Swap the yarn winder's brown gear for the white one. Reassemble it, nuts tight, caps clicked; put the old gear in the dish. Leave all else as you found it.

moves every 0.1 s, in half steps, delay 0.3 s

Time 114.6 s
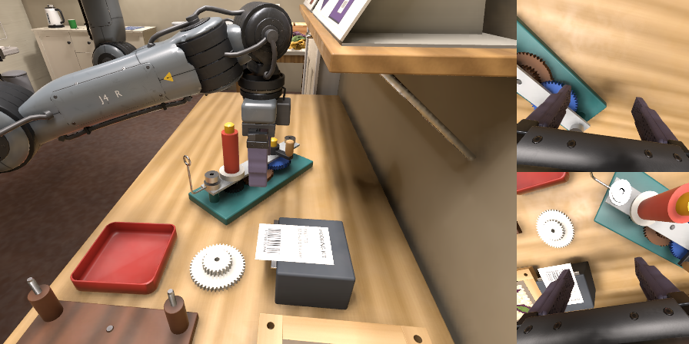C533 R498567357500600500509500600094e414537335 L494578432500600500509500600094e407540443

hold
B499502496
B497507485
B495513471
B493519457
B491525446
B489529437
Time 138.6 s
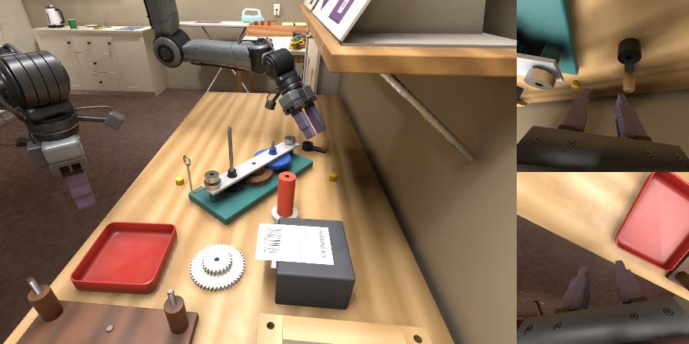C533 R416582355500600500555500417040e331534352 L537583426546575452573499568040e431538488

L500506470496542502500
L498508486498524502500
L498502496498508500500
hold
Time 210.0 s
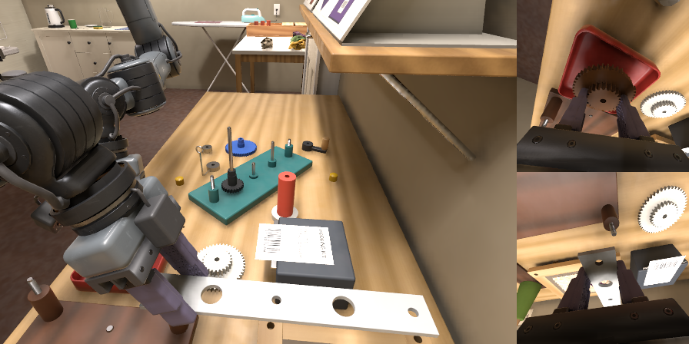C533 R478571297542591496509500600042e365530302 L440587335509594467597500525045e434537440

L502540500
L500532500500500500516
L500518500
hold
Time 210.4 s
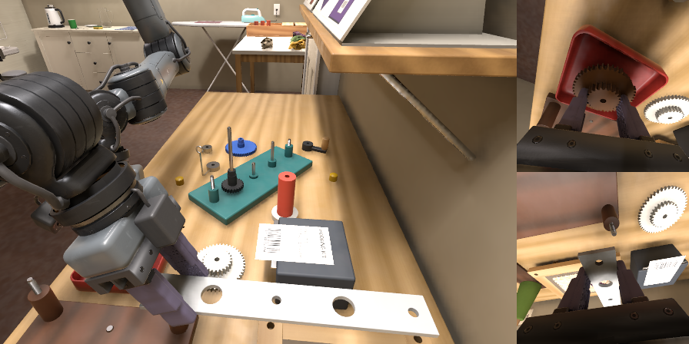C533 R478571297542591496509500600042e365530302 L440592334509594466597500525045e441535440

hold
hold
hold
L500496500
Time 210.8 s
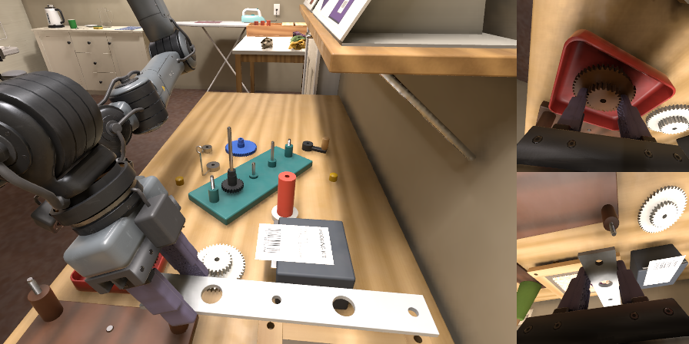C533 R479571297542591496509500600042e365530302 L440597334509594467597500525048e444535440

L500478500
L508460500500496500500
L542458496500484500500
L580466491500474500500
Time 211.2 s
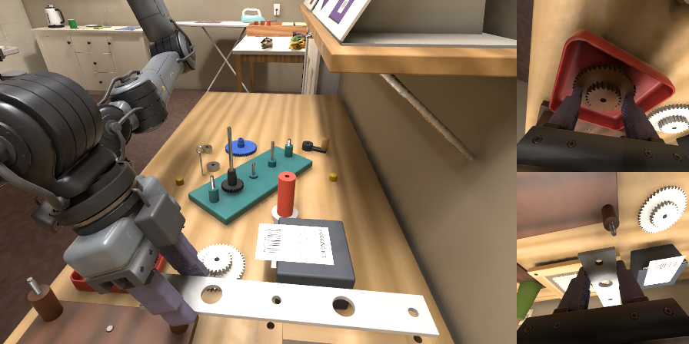C533 R478571297542591496509500600042e365530302 L440597334509594467597500525061e444535440

L600480489500474500500
L606496489500476500500e506502466
L608506489502476500500e526496466
L604512489502476498500e534494470
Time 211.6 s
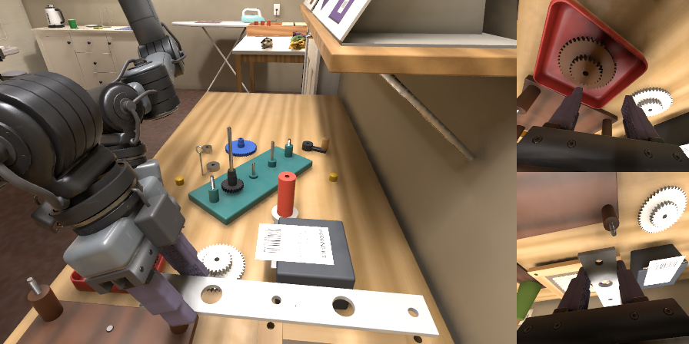C533 R479571297542591496509500600042e365530302 L452588333513594468593500538061e437537438

L578520491500478500500e534492484
L552526496500482500500e530492494
L526516498500488498500
L508504500
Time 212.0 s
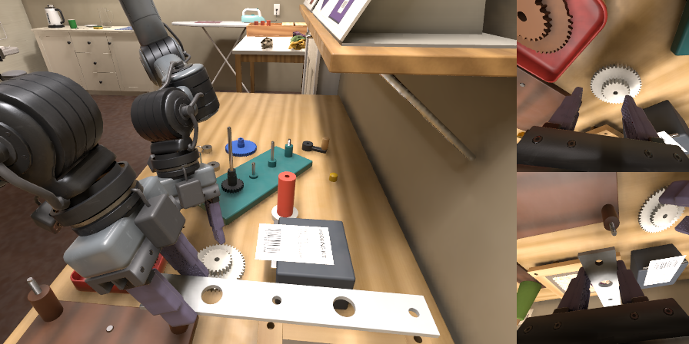C533 R479571297542591496509500600042e365530301 L473589331518594471585500552061e440537430

hold
hold
hold
hold
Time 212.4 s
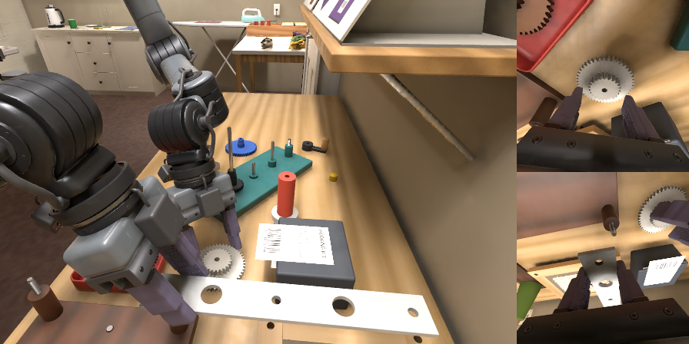C533 R478571297542591496509500600042e365530302 L480593331521594473580500560061e444536429

L498500498
hold
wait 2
L500518500
L502534502500500502460
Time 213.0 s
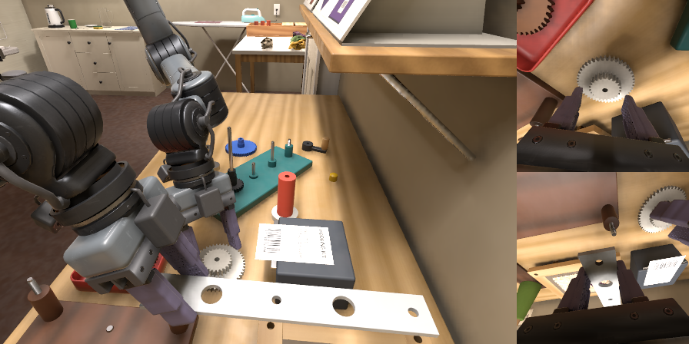C533 R478571297542591496509500600042e365530302 L480593330521594473580500560061e444535429

L502526504500500500460
L500508500500500500460
L500502500
L500500500500500500460
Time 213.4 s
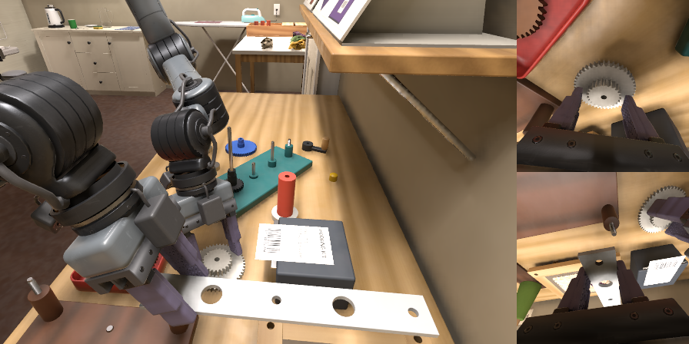C533 R479571297542591496509500600042e365530302 L480597331520594473580500560061e446535429

L500500500500500500490
L500496500500500500490
L502474502500496500490
L502444506500490500500
L510416516500480502500
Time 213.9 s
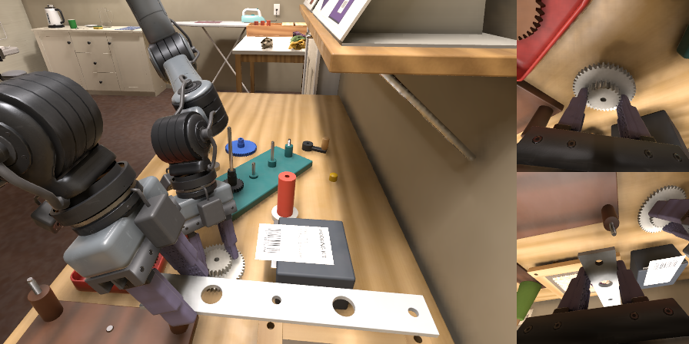C533 R478571297542591496509500600042e365530302 L480598330520594473580500560046e446535430

L522398532502470502500
L536402556502464502500
L547416576502460502500
L551436594504460502500
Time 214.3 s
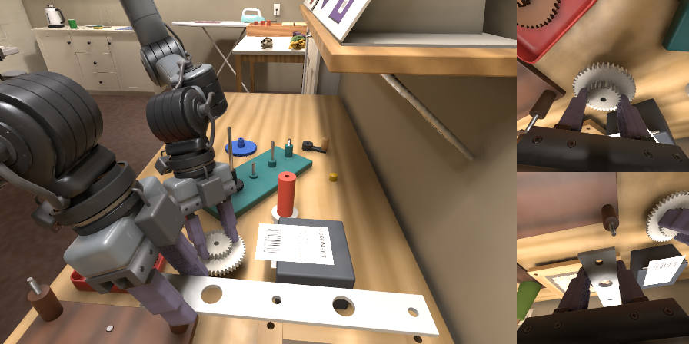C533 R478571297542591496509500600042e365530302 L481586332522594474575501566046e439537428

L553452604504462500500
L549472612502468500500
L543486616502474500500
L529504616502480500500e458498502
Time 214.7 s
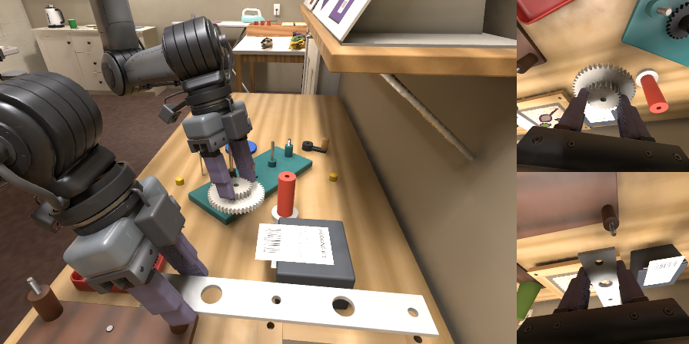C533 R478571297542591496509500600042e365530302 L490568348526595482553501585046e421540419

L517520618500488498500
L497540608500500498500
L483556596500510496500
L479562562500514496500
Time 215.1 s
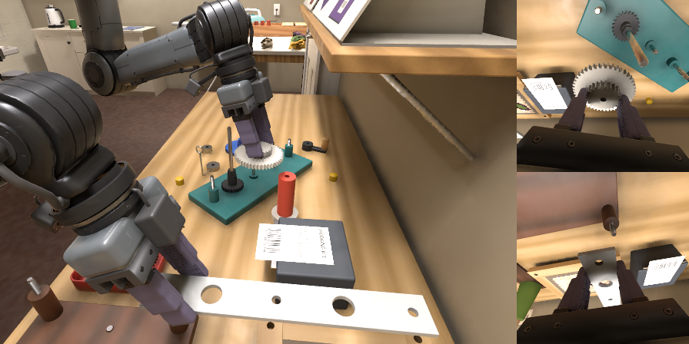C533 R479571297542591496509500600042e365530302 L499565373529595489535500594046e411540418

L482558532498514496500
L492536512
L496512502500502500500
hold
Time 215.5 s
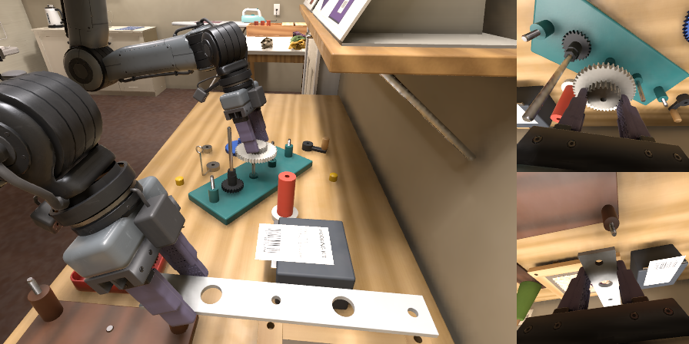C533 R478571297542591496509500600042e365530302 L496576393530594487540500592046e400538426

hold
hold
hold
L502504500
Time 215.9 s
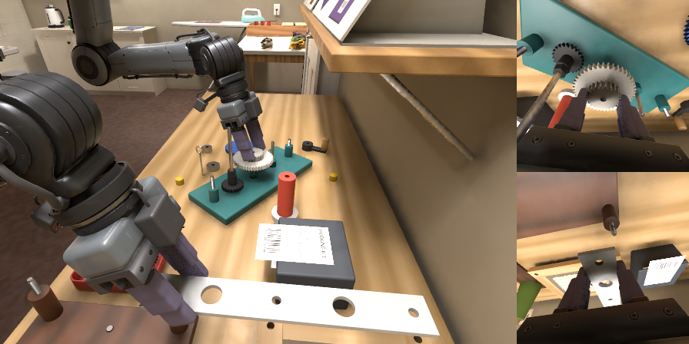C533 R479571297542591496509500600042e365530302 L495581394531594485543500590046e399537434

L502508500
L502518500
L500526500
L500518500
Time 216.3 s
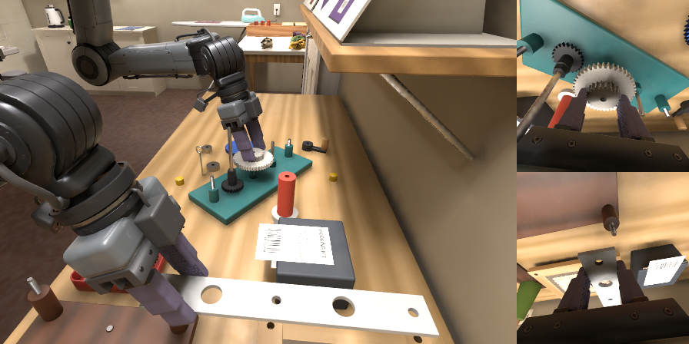C533 R478571297542591496509500600042e365530302 L495581394531594485543500590046e399537435

hold
hold
L500500500
L500502500
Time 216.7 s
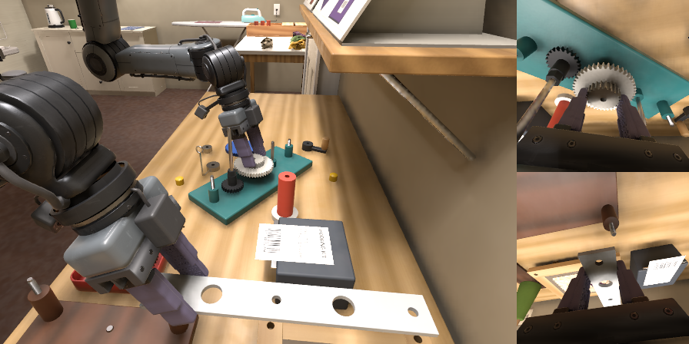C533 R478571297542591496509500600042e365530302 L495585395531594485543500590046e402537443

L500512500
L502524498
L502526498
L502520498498500498515
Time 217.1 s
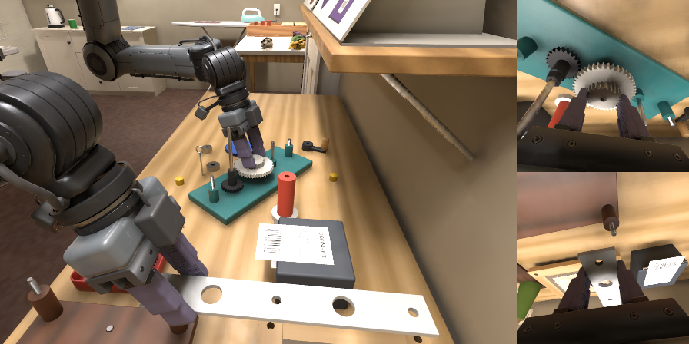C533 R478571297542591496509500600042e365530302 L495585394531594485543500590046e402537443

L500512498
hold
hold
hold
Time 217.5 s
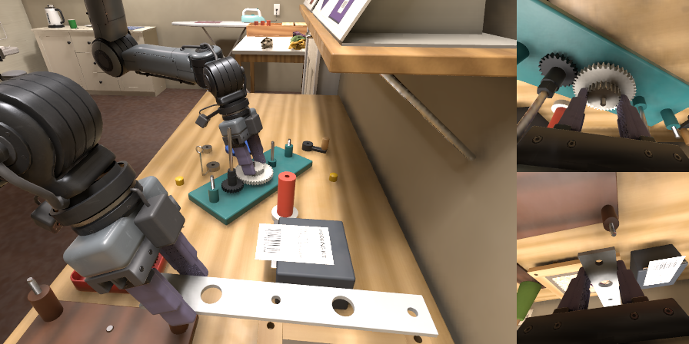C533 R478571297542591496509500600042e365530302 L495590395531594485543500590046e404535450

hold
L500496500
L500476500
L500456504
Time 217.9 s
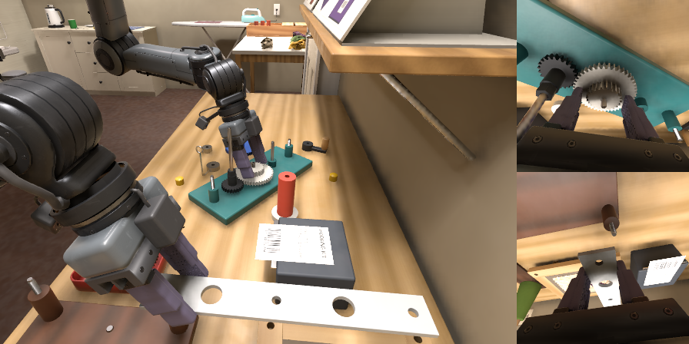C533 R478571297542591496509500600042e365530302 L495591394531594485543500590061e405535451

L494450528500496498500
L488456556498490494475
L483482584498482492500
L481506600498476492500
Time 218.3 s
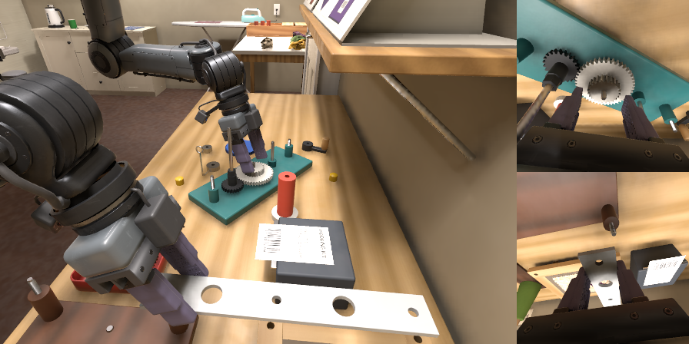C533 R479571297542591496509500600042e365530302 L495588394531594485543500590061e402536445

L479514608498470492500
L479516606496462490500
L481518604498454488500
L483520600500448488500
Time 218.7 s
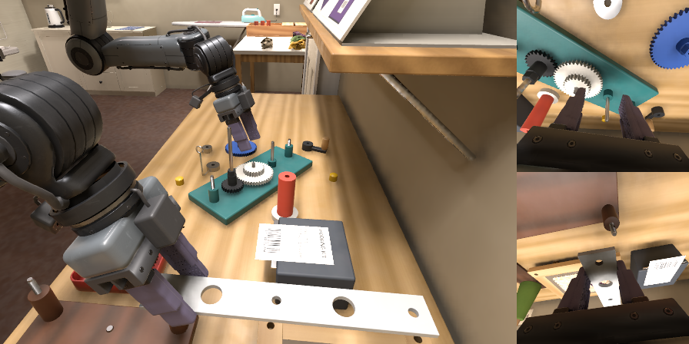C533 R479571297542591496509500600042e365530302 L492582412538592488531500595046e389532447

L487526574502456490500
L492532546502468492500
L498522520502482496500
L498508506
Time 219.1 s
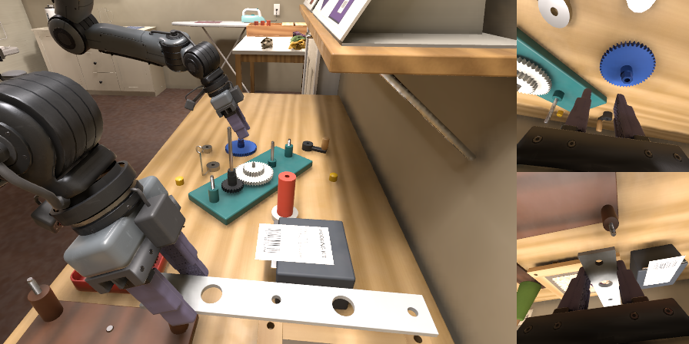C533 R478571297542591496509500600042e365530302 L487586435547588500498501600036e376522458

L500500500
hold
L500502498
L500514500
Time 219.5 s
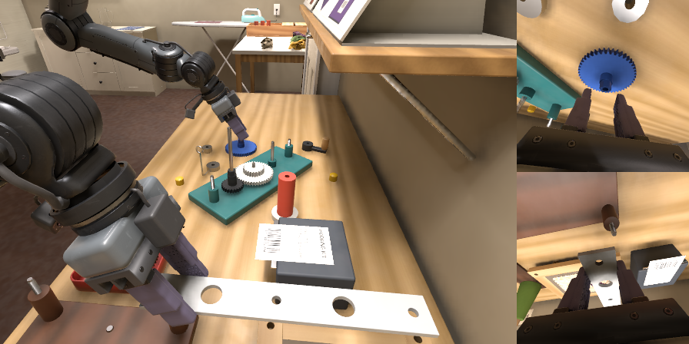C533 R479571297542591496509500600042e365530302 L486590441549587509483500598036e374520457

L500528500500498500500
L500534500
L500530498500500500464
L500518500
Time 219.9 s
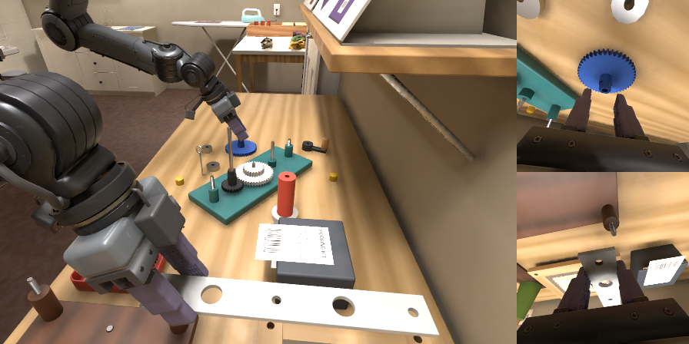C533 R478571297542591496509500600042e365530302 L486591441549587509483500598036e374521457

hold
hold
hold
hold
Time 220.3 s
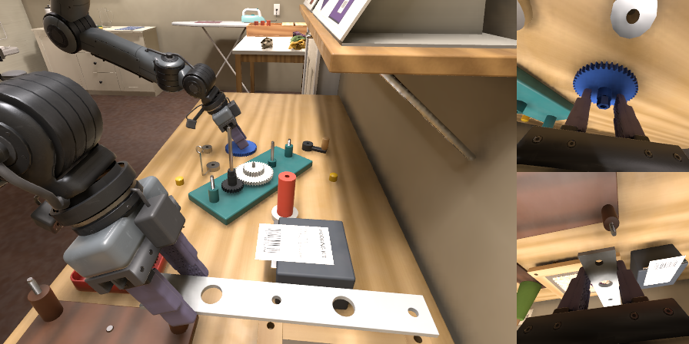C533 R478571297542591496509500600042e365530302 L486597441549587509482500598036e375522456

L500494498
L502470496500502500500
L506442488
L518420464500506500500
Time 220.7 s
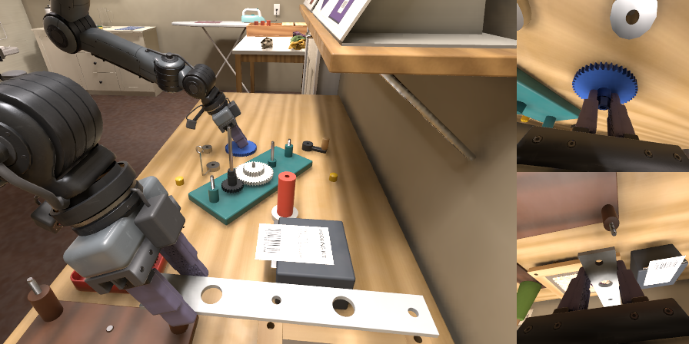C533 R478571297542591496509500600042e365530302 L486597441549587509482500598019e375522456

L533408438500508500500
L549414420500514500500e558530508
L559428412500522500500
L567450405500532500500
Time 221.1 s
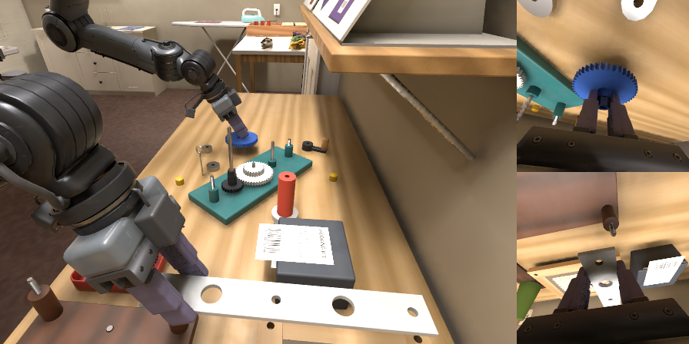C533 R478571297542591496509500600042e365530302 L488586437549587508485500599019e375521457

L567472407498540500500
L551502430498538500500
L528524460500532500500
L512520486500518498500
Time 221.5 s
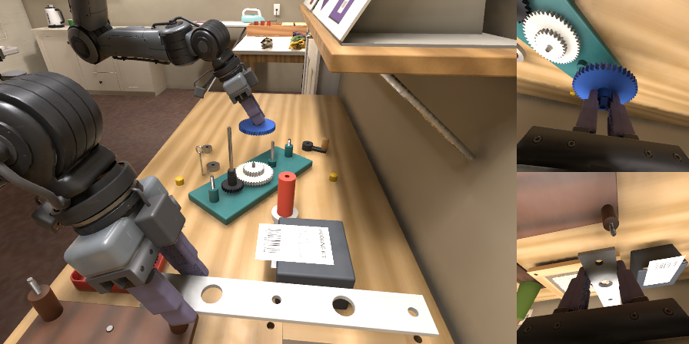C533 R479571297542591496509500600042e365530301 L498571421550587502498499600019e390530453

hold
L498500500500500500500
hold
L500500500
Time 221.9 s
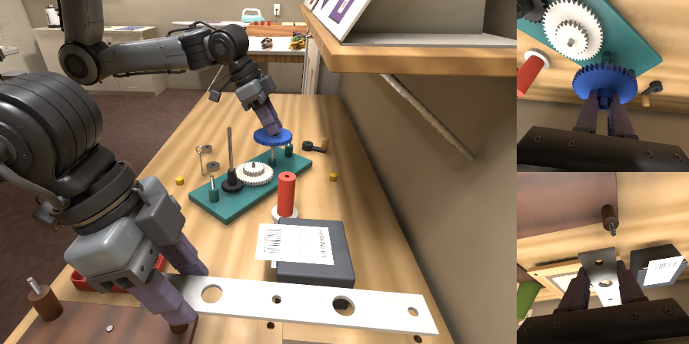C533 R479571297542591496509500600042e365530301 L508572408549587488524500597019e394536431

L502504500
L502508500500502500500
L500520500
L498528500
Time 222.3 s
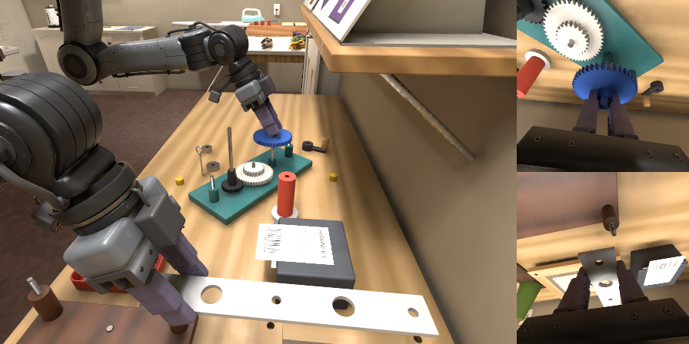C533 R478571297542591496509500600042e365530302 L508572408549587488524500597019e393536431

L500520502
hold
L500500500
hold
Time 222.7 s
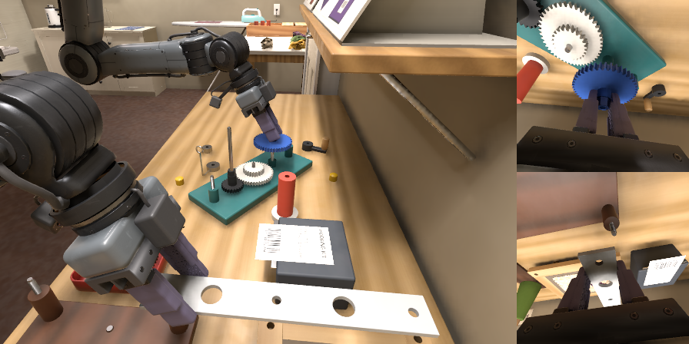C533 R478571297542591496509500600042e365530302 L508577407548587487525500597019e393536433

L500504500
L500524500
L500544500
L500548500
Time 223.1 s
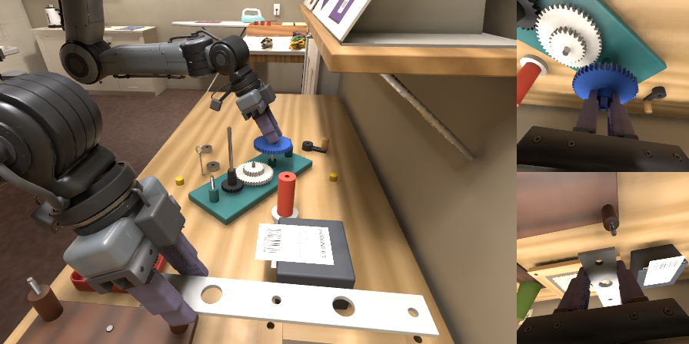C533 R478571297542591496509500600042e365530302 L508578408548587487525500597019e393536433

R502498502500498498500 L500538500500500500517
R504490510500492498500 L500522500
R504484522500486500500
R508482552498480500500
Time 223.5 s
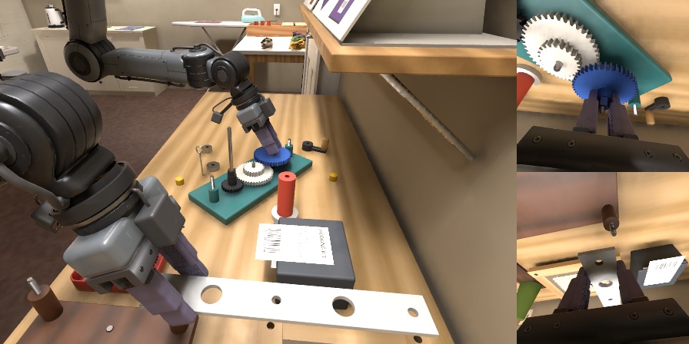C533 R478571297542591496509500600042e365530302 L508587408548587487525500597019e394536437

R511482586498474498500
R509482602500470498500
R507482618502470500500
R505484622502470500500
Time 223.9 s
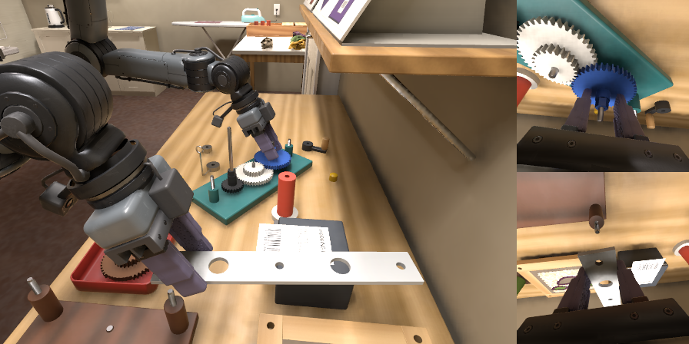C533 R480568306542591501497501600042e367531300 L508588408548587487525500597036e394536438

R503482616500470500500e576520489 L500496498
R499480622502472500500e570524521 L500474500
R501478616502472498500e568522529 L498450502500496502500
R499478610502470498500e556518544 L484446506502480510500
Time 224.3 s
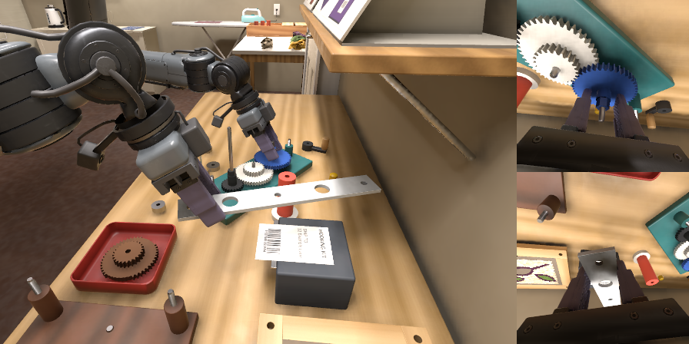C533 R481565331540591510474501597042e382533278 L508588407548587487525500597036e394536438

R497476606502470500500e546516554 L460458514504464520513
R495478598502470500500e534512558 L432486521502452524500
R495480588502470498500e522508560 L408516521498442526500
R491484574502470498500e508506558 L392536519496438524500
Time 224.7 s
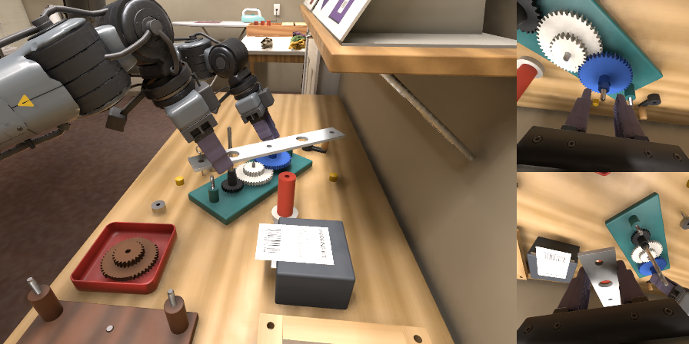C533 R481561353537591517456501590042e397538285 L506580408546588491519500598036e394536438

R492488560502472498500e498502552 L392542513496438520500
R494498538502478498500e488500540 L400546509496438516500
R496504518502484498500e482498524 L414552505494438514500
R498504504502490498500e486500512 L438554501492448510500
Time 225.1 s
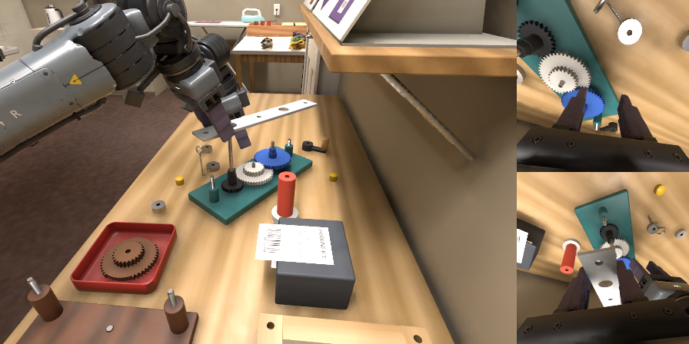C533 R479556374531591527434500575042e402540299 L484582413527596508471501596049e398530461

R498500500 L462550498494462508500
L484530500498478504500
hold
L502500502
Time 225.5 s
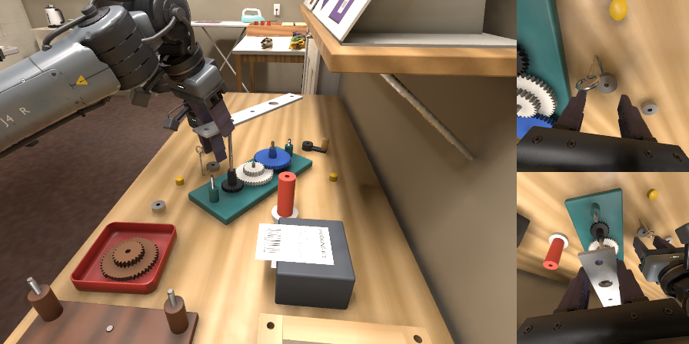C533 R478557378528591531426500567042e399540306 L469592414515598512437500577049e397526468

R500500500
hold
L500500500
R500500500 L500510500
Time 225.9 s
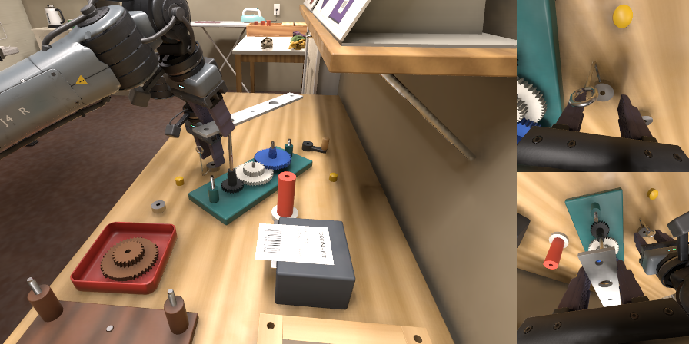C533 R478557378529591531426500567042e399540306 L467596414512598513429500571049e396527466

R500504500500500500500 L500530498
R500516498 L500532498498500500460
R502532498 L500516500498500500460
R500552500502500500500 L500504500500502500460
